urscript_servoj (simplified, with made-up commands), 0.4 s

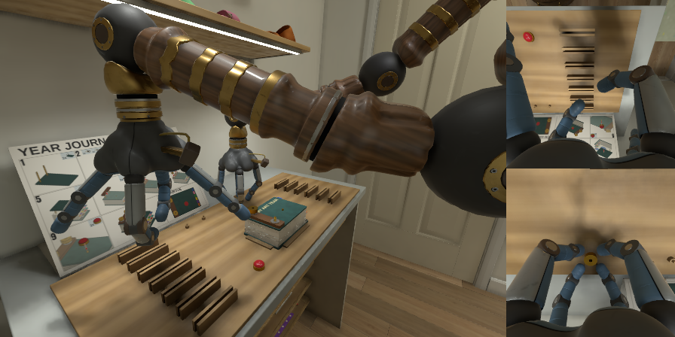R joints 1 38 -38 48 22 -80 -19, 751 -60 828, 0 0 -100, 71 71 0, 38, tips 0 -28 179, 29 0 178, 0 29 179, -29 0 178. L joints -18 11 33 103 -7 -113 -62, 586 334 956, -1 0 -100, -71 71 1, 38, tips 0 29 163, 146 0 158, 0 -29 163, -146 0 157. Torso joints 577. Base. Camera 249 504 1168, 59 -75 -30, -79 -61 -1
right: servoj([0.0218, 0.6608, -0.6579, 0.8346, 0.3871, -1.3992, -0.3263])
right: rq_move(206)
right: set_thumb([0.000, -0.028, 0.179])
right: set_index([0.029, 0.000, 0.178])
right: set_middle([0.000, 0.029, 0.179])
right: set_ring([-0.029, 0.000, 0.178])
left: servoj([-0.3207, 0.1925, 0.5742, 1.8020, -0.1160, -1.9645, -1.0762])
left: rq_move(206)
left: set_thumb([0.000, 0.029, 0.163])
left: set_index([0.146, 0.000, 0.158])
left: set_middle([0.000, -0.029, 0.163])
left: set_ring([-0.146, 0.000, 0.157])
set_torso([0.577])
set_base([0.000, 0.000, 0.0000])

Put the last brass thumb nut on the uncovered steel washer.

right: rq_move(224)
right: set_thumb([0.000, -0.021, 0.179])
right: set_index([0.022, 0.000, 0.179])
right: set_middle([0.000, 0.021, 0.179])
right: set_ring([-0.022, 0.000, 0.179])
set_base([0.000, 0.000, 0.0002])
